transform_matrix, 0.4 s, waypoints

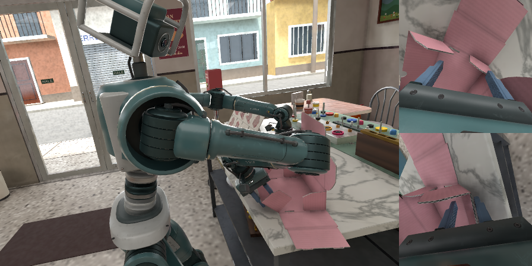R 380 -39 31, 51 -18 -84, -80 27 -54, 38. L 539 101 83, 0 -1 -100, 100 -5 0, 95. Base. Camera 14 -673 530, 22 93 -30, 96 -26 -11
right matrix: -0.324 -0.797 0.510 0.380 -0.946 0.272 -0.176 -0.039 0.002 -0.540 -0.842 0.031; gripper: 0.038
left matrix: 0.053 0.999 0.001 0.539 0.999 -0.053 -0.012 0.101 -0.012 0.002 -1.000 0.083; gripper: 0.095
base: 0.000 0.000 0.000

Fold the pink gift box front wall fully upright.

right matrix: -0.315 -0.800 0.511 0.381 -0.949 0.266 -0.170 -0.038 0.000 -0.538 -0.843 0.032; gripper: 0.000
left matrix: 0.051 0.998 -0.042 0.536 0.999 -0.052 -0.003 0.103 -0.005 -0.042 -0.999 0.072
